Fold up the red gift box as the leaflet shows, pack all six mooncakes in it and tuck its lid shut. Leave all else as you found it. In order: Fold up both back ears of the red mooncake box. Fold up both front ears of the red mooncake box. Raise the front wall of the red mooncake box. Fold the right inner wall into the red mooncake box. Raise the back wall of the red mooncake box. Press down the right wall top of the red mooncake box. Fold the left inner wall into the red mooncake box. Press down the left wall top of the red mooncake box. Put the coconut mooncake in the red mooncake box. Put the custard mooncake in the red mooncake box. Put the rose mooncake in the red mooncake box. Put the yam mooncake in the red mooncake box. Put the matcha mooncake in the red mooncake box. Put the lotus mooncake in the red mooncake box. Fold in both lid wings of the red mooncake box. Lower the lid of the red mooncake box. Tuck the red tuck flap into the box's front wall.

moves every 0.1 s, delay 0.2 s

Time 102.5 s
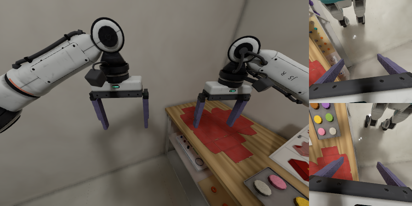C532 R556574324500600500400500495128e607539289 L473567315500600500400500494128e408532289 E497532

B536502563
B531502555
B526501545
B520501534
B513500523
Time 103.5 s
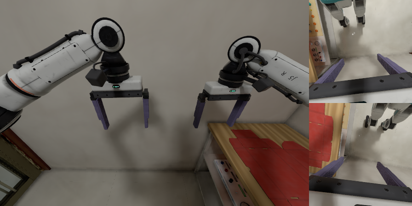C532 R556574324500600500400500494128e610539282 L473567316500600500400500494128e411532290 E497532

R501500501 B511500469
B513499462
L501500500 B515499456
B516499450
B518499444
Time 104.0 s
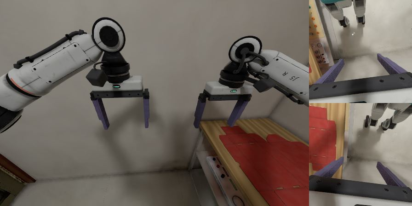C532 R556574324500600500400500495128e611539282 L474567316500600500400500494128e412532292 E497532

B520499438
R501500500 L501500501 B522499433
B523499429
L501500500 B524498425
R501500499 B526498422
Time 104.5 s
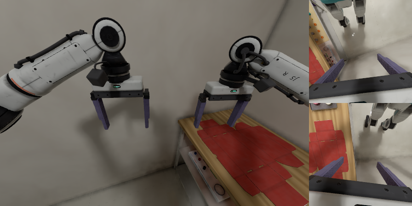C532 R556574324500600500400500495128e610539283 L474567316500600500400500494128e411532290 E497532

B526498420
B527498419
B527498417
R500500500 B527498417
B527498417
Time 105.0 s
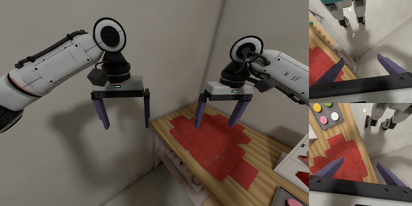C532 R557574324500600500400500495128e610539282 L474567316500600500400500494128e412532290 E497532

B526498418
B526498420
B525498423
B524498426
B523498430
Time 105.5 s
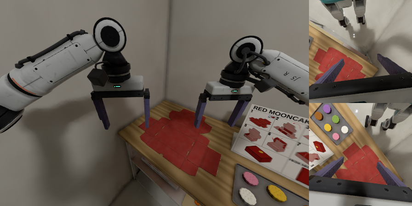C532 R557574324500600500400500495128e610539282 L474567316500600500400500494128e411532290 E497532

B522499434
B520499438
R499500500 B518499444
B516499450
B514500457
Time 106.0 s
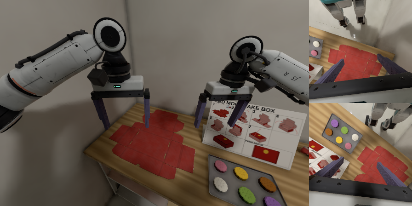C532 R557574324500600500400500495128e610539282 L474567316500600500400500494128e411532290 E497532

L499500500 B512500463
B510500470
B507500477
R499500500 B505500485
L499500499 B503500493
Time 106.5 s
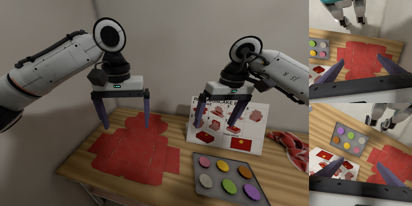C532 R556574324500600500400500495128e610539282 L474567316500600500400500494128e411532290 E497532

hold
hold
hold
hold
hold
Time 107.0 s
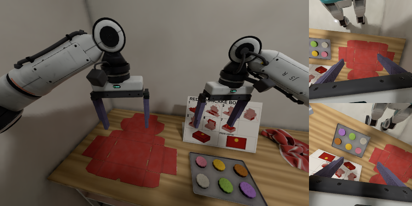C532 R556574324500600500400500495128e610539283 L474567316500600500400500494128e411532290 E497532

E500503
E502519
E504544
E505562
E505560
E503540
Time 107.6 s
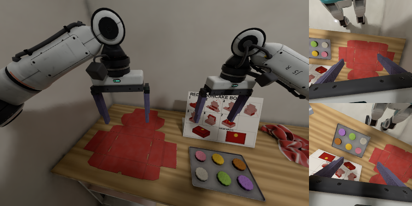C535 R556573324500600500400500495128e610538283 L474566316500600500400500495128e411531290 E497534

hold
hold
hold
hold
hold
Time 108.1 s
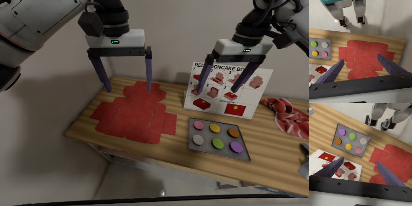C548 R558568325500600500400500497128e611533283 L476561319500600500400500497128e412526294 E498548

hold
R488517510501502500500e496497503 L487513514502502500500e485497494
R475534521503504500486e490493508 L472527529504503499500e470494487
R467544528504506499500e484493513 L463535538506504498500e465495483
R465548530505507499460e478503517 L461537540507504498460e469506485
R465550530506506500460 L461537541507504499460
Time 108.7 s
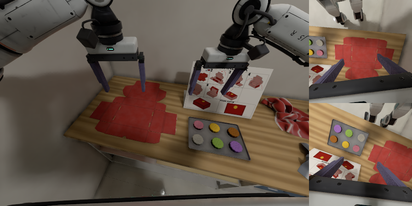C548 R551577331500600502400500501128e609531284 L468568327501600504400501500128e406525292 E498548

R466551531506506500460 L461538541507505499460
R466552531506507500460 L460539541507505499500
R467552530506507500460 L460539542508504500460
R472550528505505501460 L461539542508504500460
R477547525504504501500 L463539541508505500460
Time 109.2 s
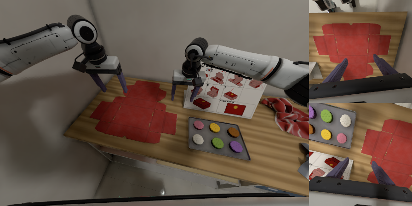C548 R533605347503599511401501514088e594538295 L447589349504599515400503509089e393533285 E498548

R484541520504504500460 L464541541507505500460e499518498
R489536516504503500460 L465542540507504500460e503515501
R494527511503501501460 L469541537507503500462e507518503
R498517506501500501460 L475538532506503500500e511520505
R500508503 L482535527505502500500e515518507
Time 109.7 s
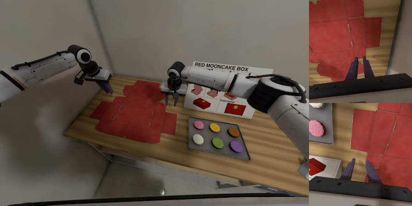C548 R524627358504599516402501521030e579549299 L426611371506596527402501517007e392542284 E498548

L487532522504501500500
L493526516503501500500
L497519510
L500510505502500500500
hold
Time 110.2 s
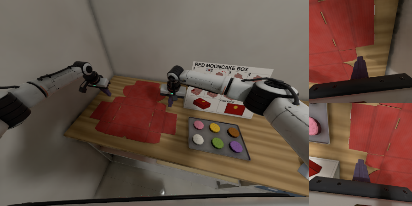C548 R524631360503599517402500521000e577552299 L418627382508594532402501521000e400552287 E498548

hold
hold
R499511502500501500500 L501511503
R498520504 L501520505
R497519503 L501519503500501500500
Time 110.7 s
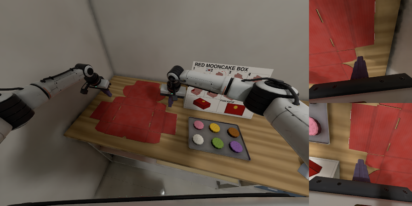C548 R524631360503599517402500521000e577552299 L418630384507594534402500521000e401553288 E498548

R498510502 L500511501
R499507500 L501506500
R499506500 L502506500
R500504501
hold
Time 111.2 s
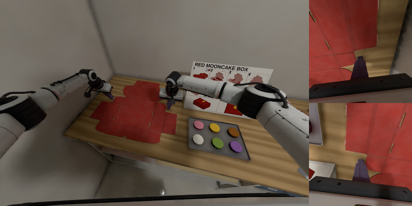C548 R523639361503599517402500522000e574555299 L419638385508594534402500522000e406557289 E498548

hold
R496502501 L503502500
R493501502 L506501499
R490501503 L510501498
R490499503 L509499498
R492493502 L505494499
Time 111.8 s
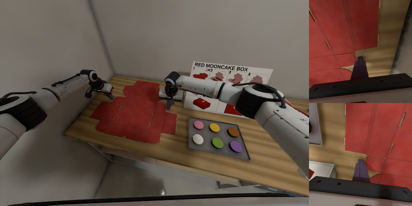C548 R522639361504599516402500522000e572556300 L420638385508594534402500522000e406558289 E498548

R492486501 L506486500
R489478501 L511479499
R485475502 L516475497
R477475504501499502500 L523476496499501498500e495487500
R470479506501499504500 L530481494499501497500e498490502
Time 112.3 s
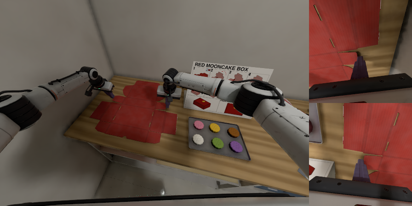C548 R520634362505599516402501522000e570553301 L422633384506594534402499521000e403555289 E498548

R462488507501499507500 L537490493498502494500e501496501
R459500508502498508500 L541502492497503492500e504501501
R464507509502499508500 L535508494498503491500
R467510508502499509500 L533510493499504491500
R473516506502499508500 L527516494498503493500
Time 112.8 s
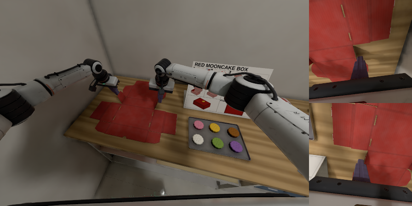C548 R507625364500598517402496521000e561550302 L434624381511594532403504523000e402551289 E498548

R480521505502499506500 L520521496498502495500
R485523503501499504500 L514523497499501496500
R490520502501499502500 L509520497
R499505500 L501505500
R508487499 L493487502
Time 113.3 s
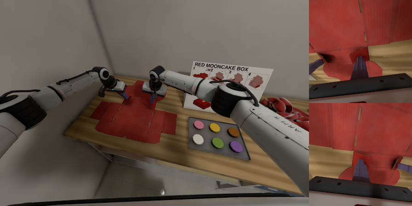C548 R492634368486597520403482518000e552556301 L450633378525593529405517527000e407557290 E498548

R516473495500501499500 L483472502501500501500
R521466490499501498500 L476466499500500502500
R525468478497500497500 L468469490497499505500
R527474466496501495500 L462475480493498507500e479479492
R526481458495501494500 L459482472491498509500
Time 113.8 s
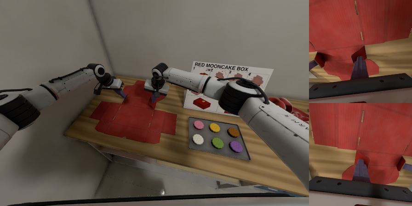C548 R497626366487597521403483519000e561552302 L444626378524593529405516527000e402554288 E498548

R522489453494501494500 L460489466490498509500
R516501449493501495500 L464502459488499508500
R511513444493500496500 L467513453486500507500
R507521442493500497500 L469520449485500506500
R505523442493500498500 L471523447485500506500e484503485
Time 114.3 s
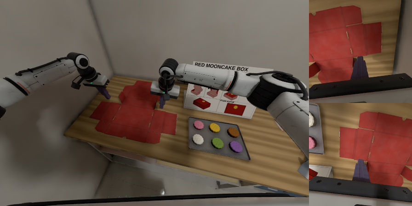C548 R509618343496599513402493521000e578547300 L423618362509599514403506522000e391546282 E498548

R504524443493500498500 L473524449485500506500e487502487
R503524449494500498500 L476524454486500506500e490504488
R500525463495500499500 L484525466490500504500e495508493
R498525478 L493524479494500502500e498508495
R497520490 L498519490
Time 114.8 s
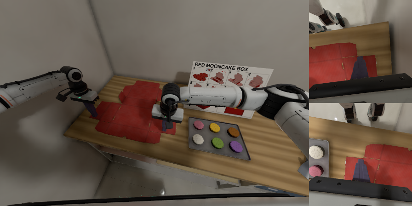C548 R512630313500600503402499521000e585554296 L408630335498599488402500522000e382548274 E498548

R497514497 L501514497
R495507501 L504507499
R493502501 L507502499
R491500502 L508500499
R493499502 L509499499
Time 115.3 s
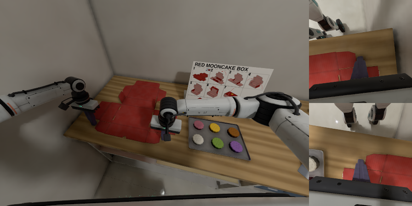C548 R510639307500600500402500521000e583559296 L407638329496598483402500522000e382552274 E498548

R494493502 L507494499
R493486502 L508487499
R489479503 L511479498
R485475503 L515476497
R477475505501500503500 L523477496499501497500
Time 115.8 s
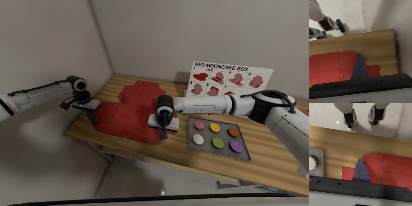C549 R508636308502600500402502522000e581558297 L409636329494598483402498521000e382551273 E498548

R469479507501500505500 L530481494499500495500
R462487509502500508500 L537490492498500493500
R458500509502500509500 L540501492498500491500e505503505
R463507509502500509500 L535507493498499491500e504504503
R467510507502500510500 L533510492498498490500
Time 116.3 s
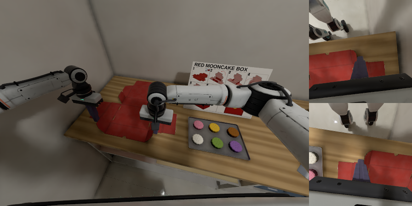C548 R497625311498600501402497522000e573554300 L420624327498598483402502521000e382548275 E498548

R474516506502500508500 L528516493498498492500
R480521505502500506500 L520521496499499494500
R486523504501500504500 L514523497499500496500
R490521502501500503500 L511521497499500498500
R494513501 L506513499
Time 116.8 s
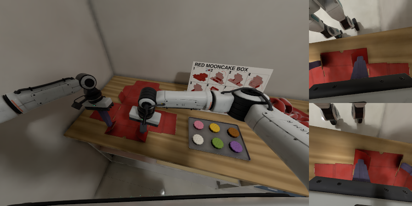C548 R482631314485599503404484521000e566560299 L435630323512597480403516518000e385552276 E498548

L502504500
hold
L501503500500500499500
hold
hold
